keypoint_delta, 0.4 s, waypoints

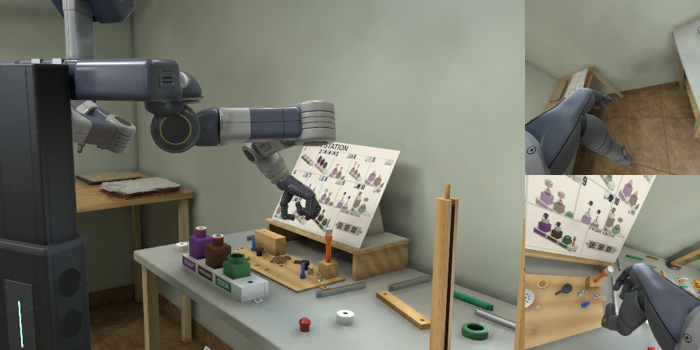R 101 393 1537, 0 100 0, 100 0 2, 14, tips 17 26 106, 17 68 108, 6 43 74, -9 40 66, -21 39 60. L -577 235 1944, 0 100 0, -45 0 -89, 96, tips 15 12 123, 21 -106 124, 4 -106 125, -13 -107 122, -28 -104 102. Base. Camera 564, 0 17 99, 100 0 0

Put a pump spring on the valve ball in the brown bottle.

R555613479495499503504499496t500500500i500500500m500500500r500500500l500500500 L500500500 B500500500
